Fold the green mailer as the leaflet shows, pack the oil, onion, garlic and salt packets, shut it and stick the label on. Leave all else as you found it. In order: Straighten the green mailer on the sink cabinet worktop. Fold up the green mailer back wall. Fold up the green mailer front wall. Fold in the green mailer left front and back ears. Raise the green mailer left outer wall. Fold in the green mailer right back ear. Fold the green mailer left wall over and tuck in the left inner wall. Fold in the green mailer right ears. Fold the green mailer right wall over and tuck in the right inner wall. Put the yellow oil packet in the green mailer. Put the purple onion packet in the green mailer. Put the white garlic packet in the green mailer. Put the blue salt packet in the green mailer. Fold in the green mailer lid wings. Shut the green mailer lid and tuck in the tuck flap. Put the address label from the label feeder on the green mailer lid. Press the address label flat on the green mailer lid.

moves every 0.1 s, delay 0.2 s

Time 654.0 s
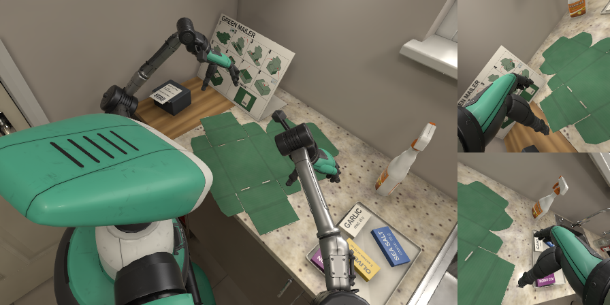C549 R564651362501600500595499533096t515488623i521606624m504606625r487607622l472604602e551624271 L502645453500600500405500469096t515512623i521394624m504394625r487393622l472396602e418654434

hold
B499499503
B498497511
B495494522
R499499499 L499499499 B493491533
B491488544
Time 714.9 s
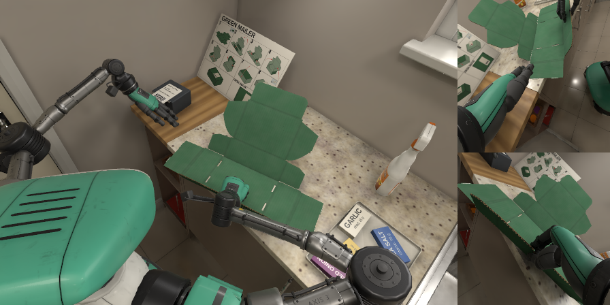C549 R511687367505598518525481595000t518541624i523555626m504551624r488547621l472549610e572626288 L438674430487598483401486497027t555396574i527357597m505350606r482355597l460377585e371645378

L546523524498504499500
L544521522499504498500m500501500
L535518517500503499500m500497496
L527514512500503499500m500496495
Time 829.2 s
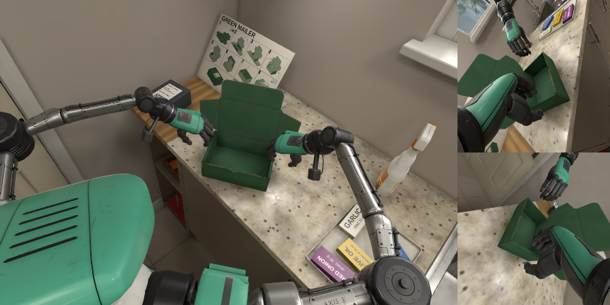C549 R553664387506598521411495545041t515519624i521575625m504576625r488575622l473578610e580629286 L483664401518597517402517504036t515479624i521427626m503428626r487427621l473424610e375622361

R517497491490513506500 L489495486491485494500
R520498491491514504500 L490495484492484495500
R523497492492515503500 L492494484494483496500
R525498492496517500500 L494494484498482496500
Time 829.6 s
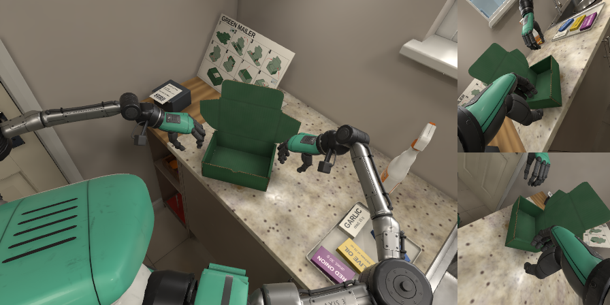C549 R560663382499600506422495563041t515519624i521575625m504576625r488575622l473578610e580629284 L478662395523597508405524479036t515479624i521427626m503428626r487427621l473424610e366618356

R527499492500517497500 L496494483501482496500e492472482
R528500493502517496500 L497494482503482495500
R526500494502516495500 L498495482503482495500
R516499497502510497500 L499495483503482495500
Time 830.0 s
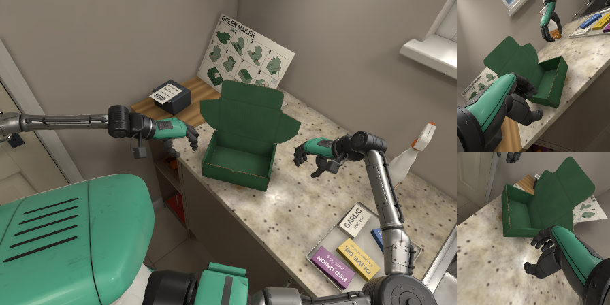C549 R570663379500600503438498578041t515519624i521575625m504576625r488575622l473578610e581631280 L476659389526596513414529457036t515479624i521427626m503428626r487427621l473424610e362610351

L499495486504483496500
L500496492503489497500
hold
hold
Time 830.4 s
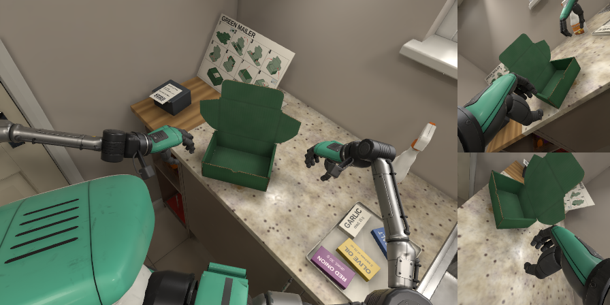C549 R576662377504600505448498585041t515519624i521575625m504576625r488575622l473578610e581633275 L475657383528593525430537439036t515479624i521427626m503428626r487427621l473424610e360607348

hold
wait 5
R500500499t500498501i501503501
Rt500485501i501517499m499509500r500504500
Rt500466497i500534494m499525498r500515500l499510498
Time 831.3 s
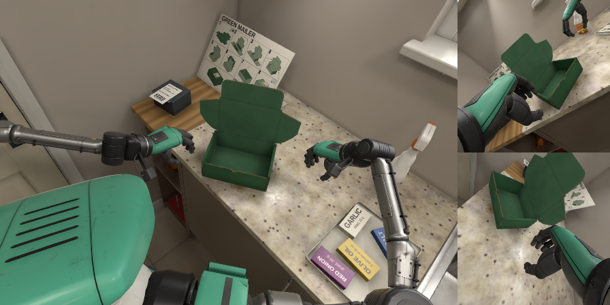C549 R576662377504600505448498585042t515519624i521576625m504576625r488575622l473578610e581633275 L475657383528593525431538439036t515479624i521427626m503428626r487427621l473424610e361607348

Rt498456488i500543486m500541491r500536494l497527492
Rt498464485i500536483m500544484r500544486l497535485
Rt498477485r500533487l498531480
Rt501490491m500514491l501518485
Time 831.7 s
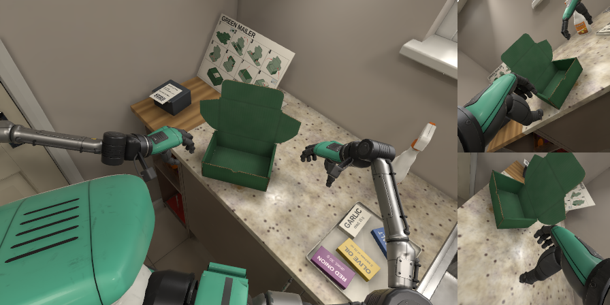C549 R576662377504600505448498585096t515487622i521609620m504601623r487593621l471590607e581633275 L475657383528593525431538439036t515479624i521427626m503428626r487427621l473424610e361607348

Rt502495495r500510494
Rl500504495
R504503491500499499500t501506506i500495505m500494506r500494505l501495505 L491499506500501500500
R512508474500498500500t500512509i500489509m500488510r500487510l501490509 L474499518500503500500
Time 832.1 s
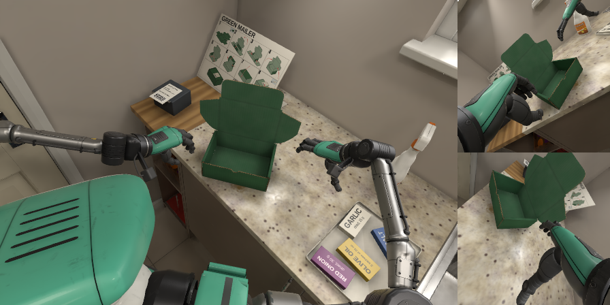C549 R576662377504600505448498585096t515464607i521629607m504630608r487629606l471621588e581633275 L475657383528593525431538439036t515479624i521427626m503428626r487427621l473424610e361607348

R517511461500498500500t500511509i500488510m500488510r500487510l501494505 L461499527500505500500e471511479
R518512458500497500500t500510506i500489508m500494504r500494504l500497503 L457500529500505500500e472509477
R518512458500497500500i500495503m500494503r500496502e494520468 L468499522500504500500
R519514459499497500500t500503502i500499501m500499501 L485500511
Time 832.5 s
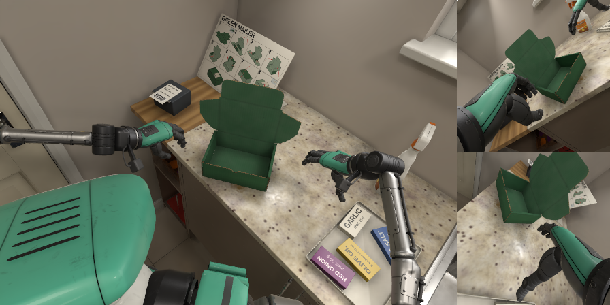C549 R580666368505600505446498584096t515473615i521620615m504620617r487619615l472611597e581638266 L466657390529593524428538441036t515479624i521427626m503428626r487427621l473424610e353610343

R520515460499497501500t500501500i500495502m500496502
R521515460t500494496i500499501m500498501
R519514462500499500500t500499499
R517513467t500508503i500497501m500498500
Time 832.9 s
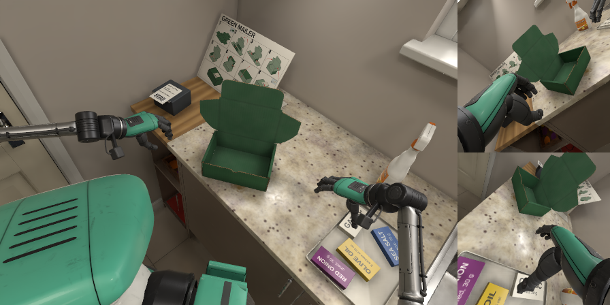C549 R589673347504600506442498582096t515479618i521613620m504615620r487615617l472612597e576648249 L458657396530593523426538444036t515479624i521427626m503428626r487427621l473424610e347612339

R516512470499499500500t500522507i499489503m500495501e492512486
R516513472t500501500i500501499m500501500
R517514473t500501500i500500501m500500501
R517513472t500489497i500507498m500503500
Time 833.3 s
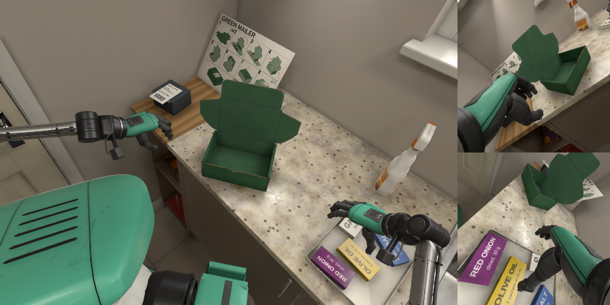C549 R595678334504600506441498581096t515486621i521609621m504612621r487615617l472612597e573652243 L458657396530593523426538444036t515479624i521427626m503428626r487427621l473424610e347612339

R513510478t500501500i500499500m500499500
R506504489t500495499i500503499m500501500
Rt500497499i500502499
hold
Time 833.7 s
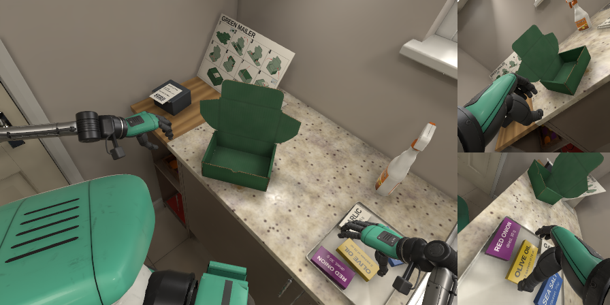C549 R602683322504600505441498581096t515483620i521612621m504613621r487615617l472612597e569655237 L458657396530593523426538444036t515479624i521427626m503428626r487427621l473424610e347612339

R499500501
R500506500
R501517500500501500500
R502521500500502500500
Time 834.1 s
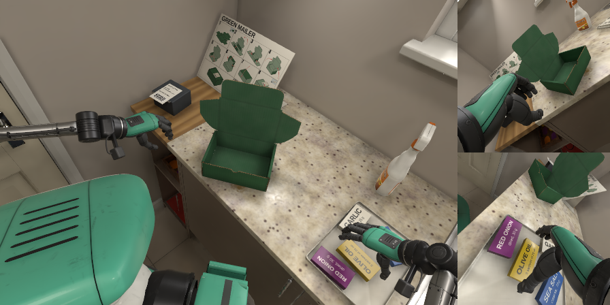C549 R602684322504600505441498581096t515480619i521614620m504614621r487615617l472612597e569655237 L458657396530593523426538444036t515479624i521427626m503428626r487427621l473424610e348612339

R501517500e497506498
R500511499
R499508500
R499506500
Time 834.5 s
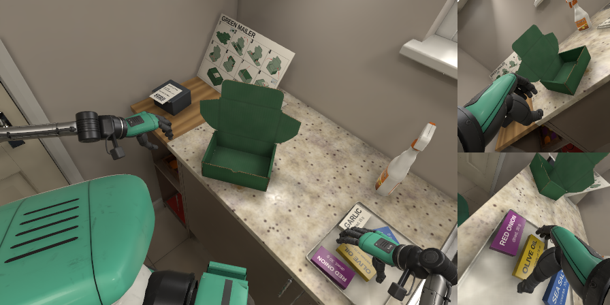C549 R602691322504600505442499582096t515480619i521614620m504614621r487615617l472612597e568656236 L458657396530593523426538444036t515479624i521427626m503428626r487427621l473424610e348612339

hold
hold
hold
hold
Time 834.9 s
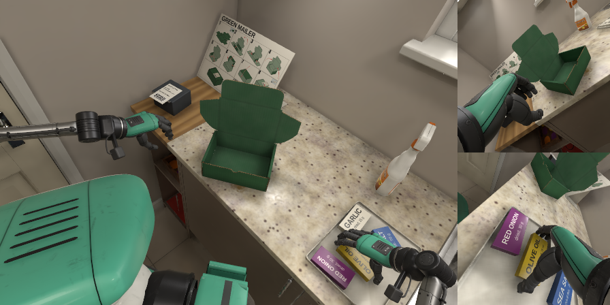C549 R602694322504600505442499582096t515480619i521614620m504614621r487615617l472612597e568657236 L458657396530593523426538444036t515479624i521427626m503428626r487427621l473424610e348612339

Rt500503502i500498502m500497502r500498501l500498501
Rt500506503i500492505m500494503r500493505l500493505
Rt500506503i500494504r500491505l500496503
Rt500505503i500494503m500494503r500495503l500495503
Rt500499500i500498501m500495502r500496501l500496502
Rt500506501i500495502m500500499r500499500l500496503
